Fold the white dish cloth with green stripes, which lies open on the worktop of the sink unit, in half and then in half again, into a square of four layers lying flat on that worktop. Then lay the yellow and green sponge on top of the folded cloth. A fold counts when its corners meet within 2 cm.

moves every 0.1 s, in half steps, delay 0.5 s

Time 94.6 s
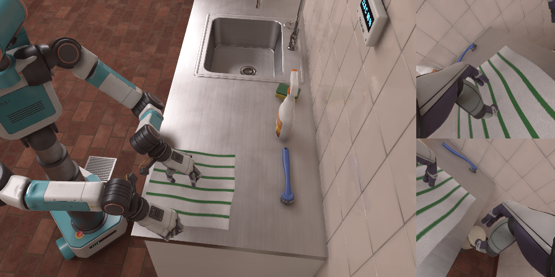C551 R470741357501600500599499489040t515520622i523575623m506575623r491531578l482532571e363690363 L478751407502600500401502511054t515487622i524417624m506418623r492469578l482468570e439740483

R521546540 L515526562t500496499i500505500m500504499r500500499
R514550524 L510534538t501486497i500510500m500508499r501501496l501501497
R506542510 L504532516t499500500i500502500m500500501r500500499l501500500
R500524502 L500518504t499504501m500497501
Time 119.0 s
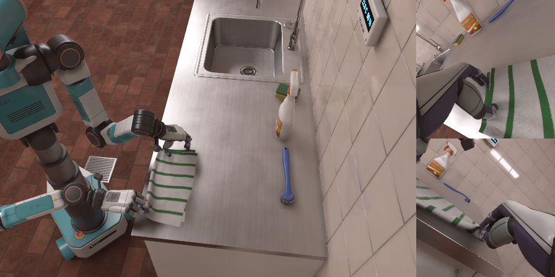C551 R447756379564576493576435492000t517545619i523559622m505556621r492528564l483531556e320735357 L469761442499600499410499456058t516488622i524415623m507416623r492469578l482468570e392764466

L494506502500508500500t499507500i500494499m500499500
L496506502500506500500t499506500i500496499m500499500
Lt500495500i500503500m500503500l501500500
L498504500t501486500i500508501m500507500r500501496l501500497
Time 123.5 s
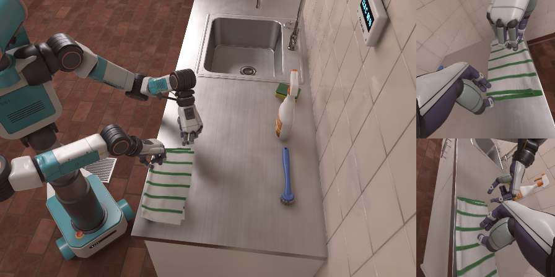C551 R453745418512598483564505576013t515533622i524561622m506562623r492531578l482532570e365689365 L476749446485599501467494594017t515468621i523436622m506436622r492469577l482468570e427744513

R517534550500484500500t500505500m500494500 L500526502500520500500t500496500m500505500
R510526534500488500500t500505500m500494500 L500520500500516500500t500495500i500502500m500505500
R504514516t500505500i500497499r500500499 Lt500495500i500504499
Ri500496499 L500502500t500495500i500504499
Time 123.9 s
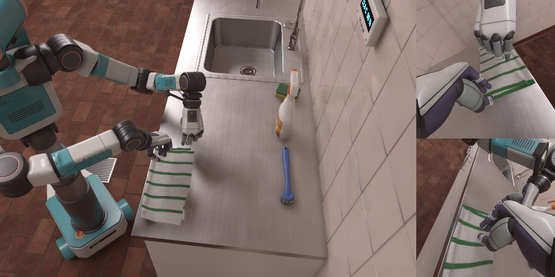C551 R456748427516598485543507590009t515536622i523561622m506559623r492531578l482532570e371695374 L476750446483598506491492599010t515466622i523440622m506441623r491469579l482468571e432738516

Li500504499
Ri500502500 Lt500496498i500501499m500503498l501500500
Ri500502500m500499499 Lt501491496i499503499m499506497r500501496l501500498
Ri500503501 Lt500495498i500501500m500504499l502501496
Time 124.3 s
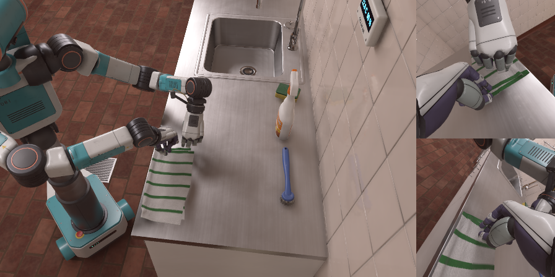C551 R459755437517598487532507594000t516541622i523559622m506553623r492532579l482532570e375699382 L476756447483598508505492600000t515460622i523443622m506447623r491469578l482468571e433738516

R494500502i500502501 L492502500m500503499r500501496
R488502504500500498500 L484508500r500501496l501501496
R488502502i500499500 L482512498498500500500r500501496
R494502500i500496499 L482516498r500501496
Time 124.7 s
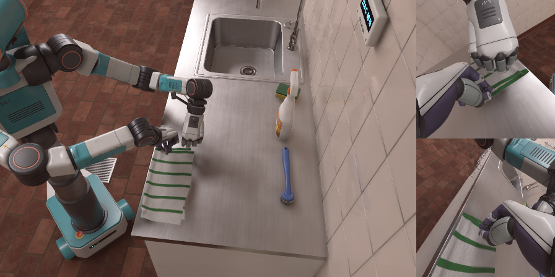C551 R460755437517598487533507594000t516542623i523557621m506552624r492532578l482532570e375699382 L476756447483598508505493600000t515457622i524446621m506448623r491469578l482468570e433738516

Ri500496499 L488518498r500500497
Ri500496499 L496518500
R502498502 L500512500r500500498
R506500502i500497499 L504506498t500495498m499505498
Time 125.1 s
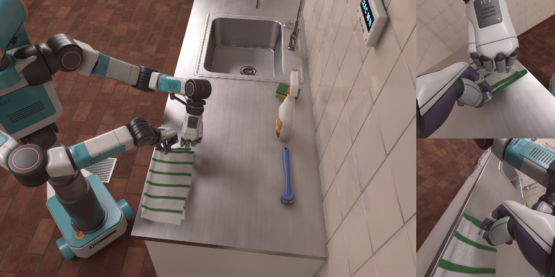C551 R458755437518597487533507594000t516542623i523560622m507552623r492532578l482532570e374699380 L474757447483598508505493600000t515457622i524447621m507449623r492470574l483469565e431739516

R510504502t500502499i500501500m500498499 L508504498t501489495i499504498m499507497r500500498l501500500
R514506500t500507497i499499500m499496498r500499498l500500499 L512502498t502485493i498506498m499508496r500500496l501500498
R514506498t501512495i499496499m499493497r500499496l501499497 L514502498r500501496l501500497
R512508498t500508496i499497499m499495498r500499496l502499496 L514502498r500501496l501500497
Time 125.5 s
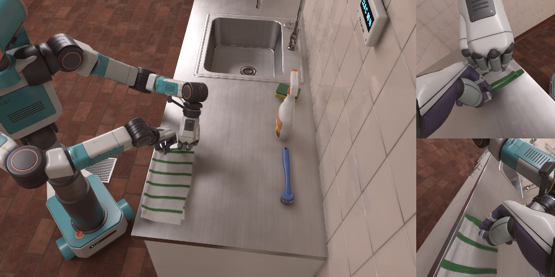C551 R458756437518597487533507594000t516542623i524555621m507552623r492532578l482532570e374699380 L473760446483598507505494600000t515457622i524447621m507449623r492470571l483469564e429741517

R510512500t500504499i500499500m500498499r500499496l502499496 L512502498m499507497r500501496l501500497
R508514500t500503499r500499496l501500497 L508502498r500500496l501500497
R504512500r500499496l500500498 L506502500
R502508500r500499496 L502502500r499500497
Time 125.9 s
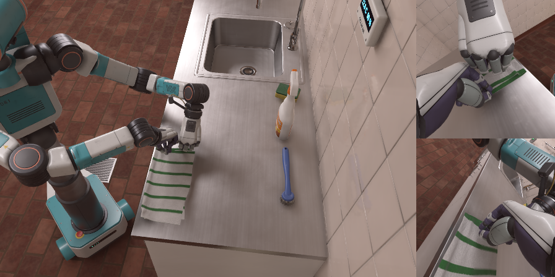C551 R460757437518598487533507594000t516544622i523555621m506552623r492531578l482532569e376700383 L474761446483598507505494600000t516456621i523447620m506451622r492470570l483469562e430740516

R500506500r500500497
R500506500
hold
hold
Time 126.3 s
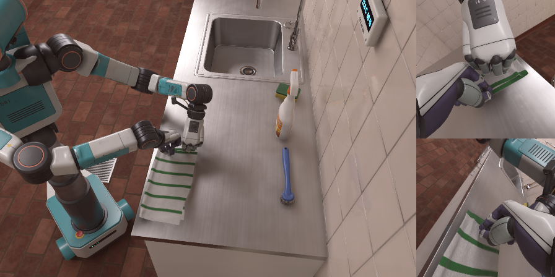C551 R462759437518598487533507594000t516544622i523554621m506552623r492530573l483531564e376702385 L477761445483598507505494600000t516456622i523448620m506452622r492471565l483470558e432739515

Rt500507497i500498499m500496498
Rt501513494i499495498m499493496r500500497l501500499 Ll500499500
Rt501514493i499494498m499492496r500499496l501500497
Rr500499496l501500497
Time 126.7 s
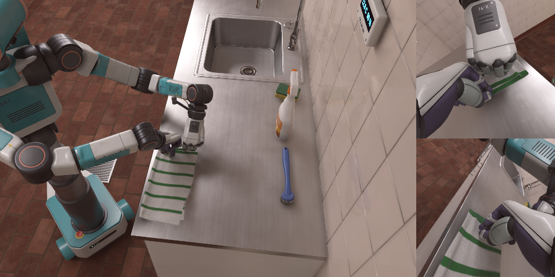C551 R462761437518598487533507594000t516544622i523554621m506552623r492530571l483531563e376703386 L477761445483598507505494600000t516456622i523448620m506452622r492472564l483470557e432739515

Rr500499496l501500497
Rr500500496l501500498
Rt500504498i499499500m500497499r500500496l501500497
Rt500502499i499500500m500499499l500501500
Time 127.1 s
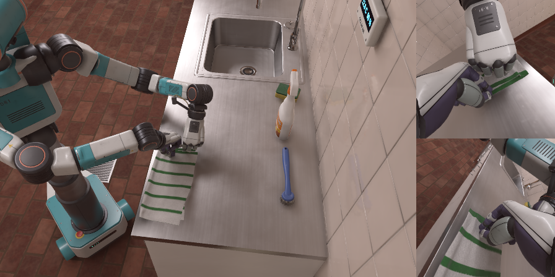C551 R462761437518597487533507594000t516546621i524554621m506551622r492530569l483531562e376703386 L477761445483598507505494600000t516456622i523448620m506452622r492472564l482469557e432739515

Rt500502499m500499500r499501500l500501503
Rr499501503l500500505
Ri500499500r499501503l501500505
Rm500498499r500500502
Rr500500501
Rl501500502
hold
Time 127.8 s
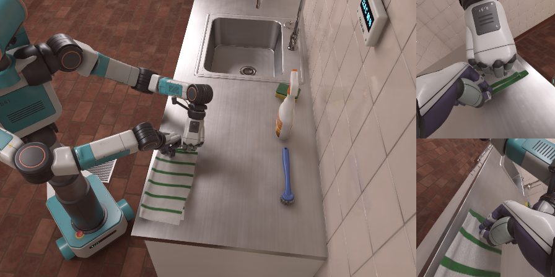C551 R462761437518597487533507594000t516544621i523555621m506551623r492529566l483531559e376703386 L477761445483598507505494600000t516456622i523448620m506452622r492471564l482469557e432739515

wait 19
R500502500 L500506500
R500504502500498502500 L500508500502500502500
hold
R500502500t500509497i499497499m500495498
R498502500t501514494i499494498m500493496r500500497l501500499
R496502500r500499496l501500498
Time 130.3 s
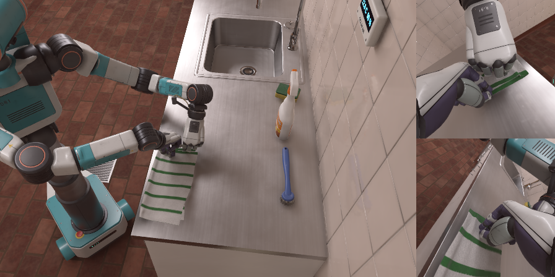C551 R462761437518597487533507594000t516544621i523555621m506551623r492530570l483531563e376703386 L477761445483598507505494600000t516456622i523448620m506452622r492471564l482469557e432739515

R492502502l501500497
R490502504r499499496l501500497
R488502504t501513494r499500496
R488502504l500501498
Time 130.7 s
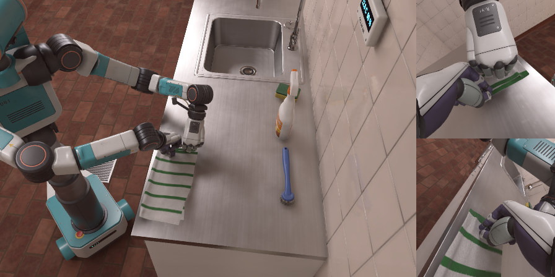C551 R462761437517598487532507595000t516545621i523554621m506551623r492530570l483531562e376703386 L477761445483598508505493600000t516456622i523448620m506452622r492471564l482469557e432739514

R486502504r500500497
R486502504m499493497
R488502504l501500500e492510492
R490502504e492516496
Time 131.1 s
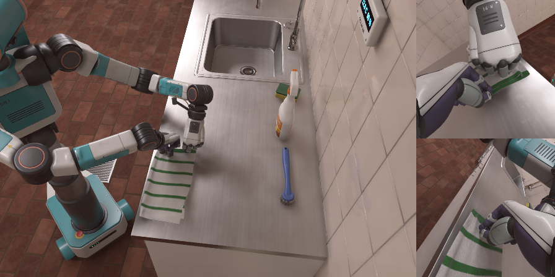C551 R460761438517598487532507595000t516546621i524553621m507551622r492529566l483530559e375703385 L477761445483598508505493600000t516456622i523448620m506453622r492471564l482469557e432739514

hold
R496502502
hold
hold
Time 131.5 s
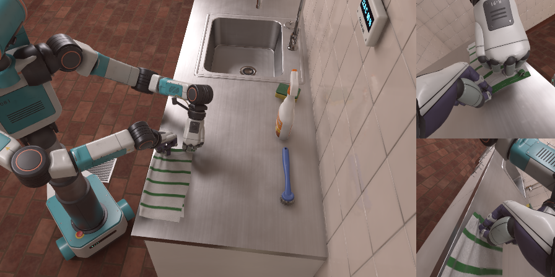C551 R458761439517598487532507595000t516546621i524553621m507551622r492529564l483531557e374704382 L477761445483598508505493600000t516456622i523448620m506453622r492471564l482469557e432739514

hold
hold
R500482500t501511495i499496499m499494497r499500500l500500502 L500490502t501487494m499504497r500499500l501500501
R498462496t500505497i499498499m499498498r500500503l500501504 L500470498500500500500t500493497i500502499m500500499r500500503l501500505
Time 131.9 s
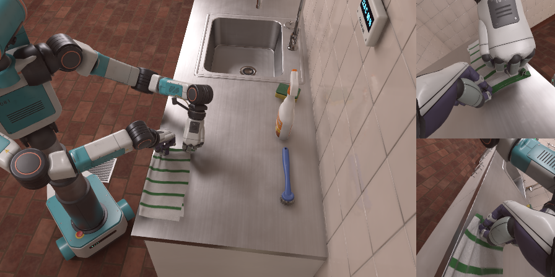C551 R456761440517598487532507595000t516546621i524553621m507550623r492529564l483531556e374705382 L477761445483598508505493600000t516456622i523448620m506452622r492471564l482469557e432739514

R496444482502498502500t499495500i500503501m500505500r499501510l500501510 L498452480498500498500t499503500i501496501m500493500r500499510l500500508
R488442466506496506500t499496501i500501500m500504500 L491446460496502494500i501498501m501495501r500499507l500500508
R483450446508494510500t499493501i500503501m500506501 L487452438496504490500t499506500i500495501m500494500r500499505
R481464434508492512500t499496501m500503501r500501503e484484468 L485460424494504490500t500503500i500498500m500498500r500499503
R481470430510490514500t500494500i500505501m500505500r500501503l500501502e486476470 L483464416492504488500t500505500i500496501m500496500r499499503l500499502
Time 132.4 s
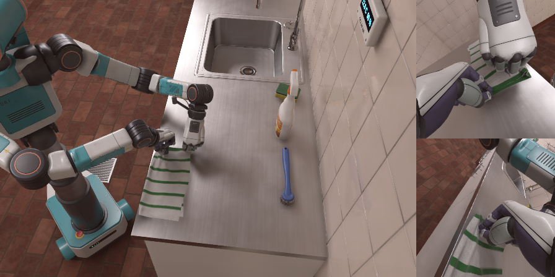C551 R456757439517598487532507595000t516545621i524554621m506551623r492529565l482531558e374703381 L477758445483598508505493600000t516456622i523448620m506450622r492471565l482469558e433738514

R479472432510490514500t500498500i500501500m500502500r500501503l500501502e486474472 L483468416492506488500t500502500i500498500m500498500r499499503l500499502
R483478438508492512500t500495500i500504501m500504500l500501502e488484480 L483476422492504490500t500505500i500495501m500495500r500499503l500499504
R487488446508494510500t500498500i500501500m500501500l500500503e492486486 L487486430494502490500i500497500l500499504
R491496458506496508500t500495500i500504501m500504500l500500503 L489496444494502492500t500506500i500495501m500494500
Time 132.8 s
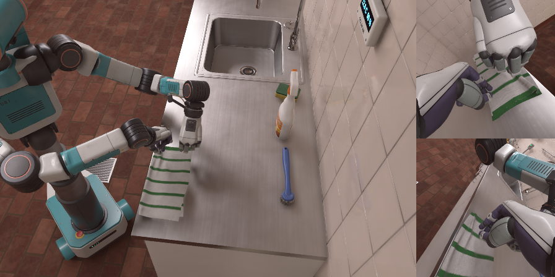C551 R453747429511599493527504596003t515539622i524557622m506557623r491530575l482532566e371699375 L475748432489599505507496600002t515461621i524443622m506444622r492470574l482469565e438736508

R496500470504496506500t500493500i500507501m500507500 L493502460496500494500t500508501i500493501m500492501
R498502486t500490500i500510500m500510500 L496504478t500510500i500490500m500490500
Rt500489500i500511500m500511500 Lt500511500i500489500m500489500
Rt500491500i500510500m500509500 Lt500509500i500491500m500492500
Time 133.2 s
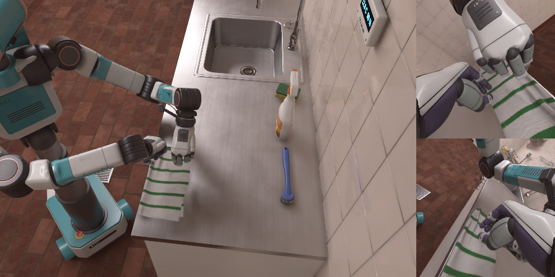C551 R449742416503600500521499598011t515535622i524560622m506560623r491531577l482533569e368695370 L472743415497600501510500600011t515465621i524439622m506439623r492469577l482468569e441737497

Rt500494500i500506499m500506500 L500498502i500495500
hold
hold
R506500490498508500500 L500502522
